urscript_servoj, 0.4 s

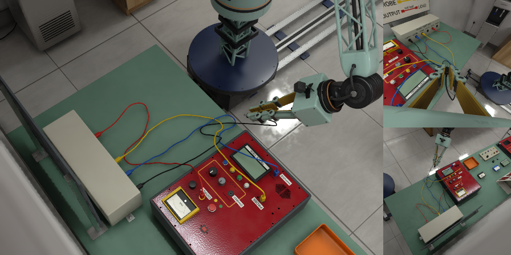R joints -64 54 78 -38 79 -40, 562 637 195, 39 -60 -70, -84 -53 -1, 12. Torso joints 156. Base. Camera 1180 1069 1356, -32 -39 -87, -78 63 1
servoj([-1.1248, 0.9397, 1.3605, -0.6667, 1.3833, -0.6920])
rq_move(238)
set_torso([0.156])
set_base([0.000, 0.000, 0.0000])

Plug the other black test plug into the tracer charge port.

servoj([-0.9965, 0.9247, 1.1867, -0.3729, 1.4165, -0.6686])
rq_move(255)
set_base([0.000, 0.000, 0.0003])
